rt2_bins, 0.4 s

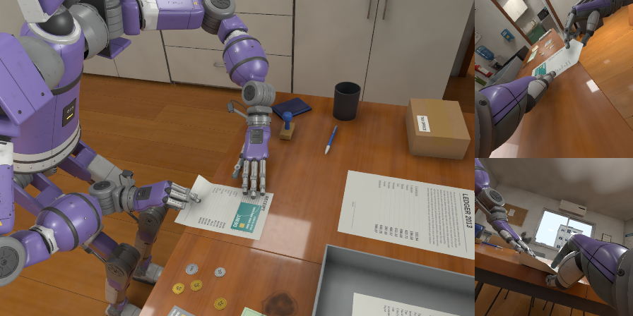R 388 -64 759, 77 31 -55, 61 -12 78, 8, tips 15 30 124, 16 62 125, 6 43 73, -10 40 65. L 500 97 727, 7 -7 -100, -18 98 -8, 31, tips 56 -104 74, 27 -144 96, 4 -157 98, -18 -145 97. Camera 751 -635 1465, -29 70 -65, 95 32 -7

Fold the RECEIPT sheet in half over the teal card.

0 124 126 132 128 128 128 251 128 132 129 128 125 129 128 128 130 128 128 130 128 128 128 128 128 128 180 126 127 128 128 128 128 128 130 130 128 128 128
